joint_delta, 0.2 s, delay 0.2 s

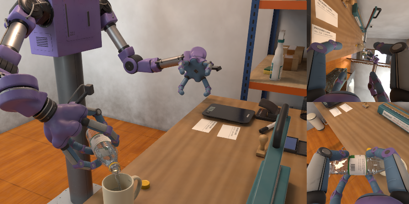R joints 34 49 56 119 -110 97, 662 -570 130, 40 58 -71, 24 -81 -54, 78, tips 0 -50 178, 49 -3 178, -3 48 178, -49 4 178. L joints 30 2 77 -136 94 -53, 722 30 173, 29 -92 -26, 73 4 68, 132, tips 0 76 179, 75 0 179, 0 -75 179, -75 0 179. Camera 1124 -1132 530, -44 83 -35, 88 47 0

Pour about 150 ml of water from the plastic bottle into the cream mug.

R350552636461739341485t500510497i485503496m503483495r516496495 L500500500500500500501i500500500m500499500r499500500
